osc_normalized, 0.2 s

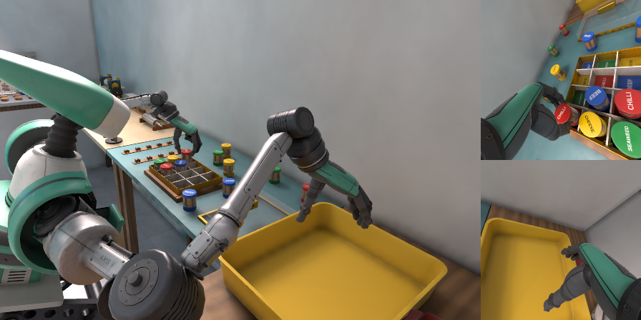R 551 -471 189, 0 0 -100, 87 -50 0, 96, tips 15 -12 123, 21 106 124, 4 106 125, -13 107 122, -28 104 102. L 574 244 73, 0 2 -100, -75 66 1, 36, tips 15 -20 124, 24 -71 126, 7 -71 125, -10 -43 56, -22 -42 50. Base. Camera 81 -819 541, 53 75 -39, 83 -56 4

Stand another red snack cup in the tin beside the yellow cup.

[0.000, 0.000, 0.000, 0.000, 0.000, 0.000, -1.00, 0.000, 0.000, 0.000, 0.000, 0.000, 0.000, 0.000, 0.000, 0.000, 0.000, 0.000, 0.000, 0.000, 0.000, 0.000, 0.003, -0.001, -0.065, 0.000, 0.000, 0.000, 0.56, 0.000, 0.000, 0.000, 0.000, 0.000, 0.000, 0.000, 0.000, 0.000, 0.000, 0.000, 0.000, 0.000, 0.000, 0.000, 0.000, 0.000, 0.000]
